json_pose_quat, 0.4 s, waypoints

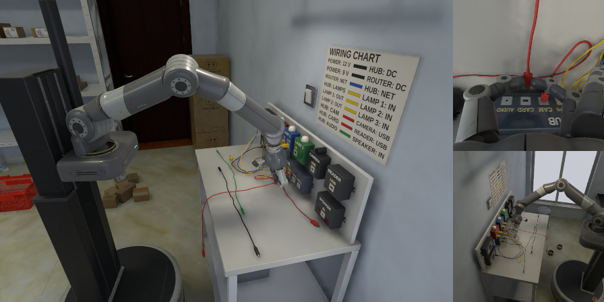R 773 61 47, 19 10 -98, -21 97 6, 10, tips 0 -19 158, 30 121 160, 0 14 160, -30 126 156. Camera 507 -860 671, 4 89 -45, 100 -4 -1
{"arm": {"position": [0.773, 0.061, 0.047], "rotation": [0.101, -0.104, 0.989, 0.041], "gripper": 0.010, "thumb": [0.000, -0.019, 0.158], "index": [0.030, 0.121, 0.160], "middle": [0.000, 0.014, 0.160], "ring": [-0.030, 0.126, 0.156]}}

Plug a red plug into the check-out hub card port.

{"arm": {"position": [0.761, 0.051, 0.066], "rotation": [0.106, -0.047, 0.993, 0.032], "gripper": 0.000, "thumb": [0.000, -0.013, 0.154], "middle": [0.000, 0.004, 0.154], "ring": [-0.030, 0.125, 0.156]}}
